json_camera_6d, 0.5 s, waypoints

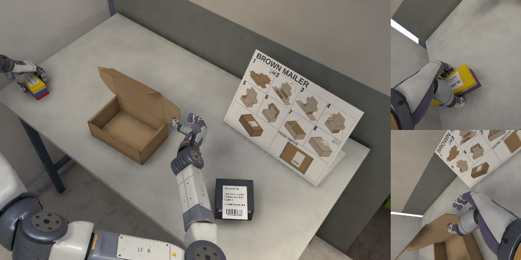R -39 -34 1328, -54 -54 65, 81 -11 58, 46, tips 15 16 124, 24 77 125, 6 78 125, -10 40 66, -21 39 59. L -647 -180 1651, -1 62 79, -71 55 -44, 67, tips 15 -7 124, 21 -89 125, 4 -90 125, -12 -87 122, -28 -85 109. Base. Camera 1219, 0 -62 -79
{"right": {"position": [-0.039, -0.034, 1.328], "rotation": [0.238, -0.834, -0.498, 0.809, -0.113, 0.577], "gripper": 0.046, "thumb": [0.015, 0.016, 0.124], "index": [0.024, 0.077, 0.125], "middle": [0.006, 0.078, 0.125], "ring": [-0.010, 0.040, 0.066], "little": [-0.021, 0.039, 0.059]}, "left": {"position": [-0.647, -0.180, 1.651], "rotation": [0.702, 0.562, -0.437, -0.712, 0.550, -0.437], "gripper": 0.067, "thumb": [0.015, -0.007, 0.124], "index": [0.021, -0.089, 0.125], "middle": [0.004, -0.090, 0.125], "ring": [-0.012, -0.087, 0.122], "little": [-0.028, -0.085, 0.109]}, "base": [0.000, 0.000, 0.000]}

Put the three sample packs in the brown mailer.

{"right": {"position": [-0.039, -0.035, 1.328], "rotation": [0.238, -0.834, -0.498, 0.809, -0.113, 0.577], "gripper": 0.046, "thumb": [0.015, 0.015, 0.124], "index": [0.024, 0.077, 0.125], "middle": [0.006, 0.078, 0.126], "ring": [-0.010, 0.041, 0.066], "little": [-0.021, 0.039, 0.060]}, "left": {"position": [-0.647, -0.170, 1.663], "rotation": [0.702, 0.563, -0.436, -0.712, 0.550, -0.436], "gripper": 0.050, "thumb": [0.015, -0.015, 0.124], "index": [0.021, -0.079, 0.125], "middle": [0.004, -0.080, 0.125], "ring": [-0.012, -0.081, 0.122], "little": [-0.028, -0.075, 0.109]}, "base": [0.000, 0.000, 0.000]}
